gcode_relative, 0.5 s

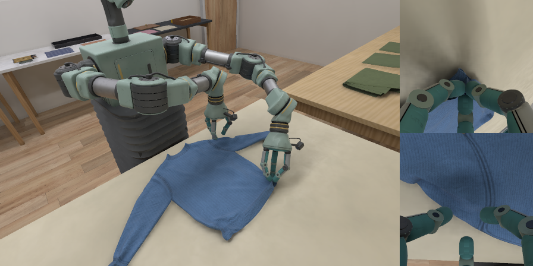R 374 155 50, 0 -1 -100, -50 -87 1, 37, tips 0 -27 147, 23 13 146, -22 13 146. L 667 115 33, 31 -53 -79, 95 12 29, 1, tips 0 7 147, 8 -5 147, -8 -6 148. Base. Camera 899 -369 601, -62 51 -59, 68 73 -8

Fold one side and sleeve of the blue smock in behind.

T1 G91 G1 X1.5 Y-3.4 Z-24.1 A0.0 B0.0 C0.0 S36.7
T2 G91 G1 X0.0 Y0.0 Z0.0 A0.0 B0.0 C0.0 S28.5
